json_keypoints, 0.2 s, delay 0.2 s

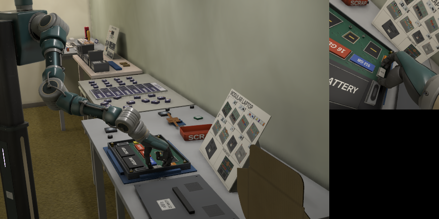R 18 -712 30, 0 1 -100, 80 -60 0, 37, tips 15 20 125, 24 72 126, 7 71 125, -10 42 60, -22 40 54. Base. Camera -1224 -1693 704, 77 58 -28, 59 -80 -4
{"arm": {"points": [17.8, -713.3, 150.4, -4.9, -695.2, 30.5, 40.9, -729.2, 30.3], "thumb": [15.0, 19.8, 124.7], "index": [24.1, 72.4, 125.6], "middle": [6.7, 71.3, 124.9], "ring": [-10.1, 41.6, 60.0], "little": [-21.7, 40.2, 54.0]}, "base": [0.0, 0.0, 0.000]}

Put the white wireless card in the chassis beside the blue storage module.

{"arm": {"points": [16.7, -713.6, 154.5, -6.3, -695.3, 34.5, 40.3, -729.9, 34.4], "thumb": [15.2, 19.9, 124.9], "index": [23.1, 72.4, 125.6], "middle": [5.7, 73.3, 125.9], "ring": [-10.0, 41.0, 63.2], "little": [-21.2, 38.6, 58.0]}, "base": [0.1, 0.1, 0.000]}
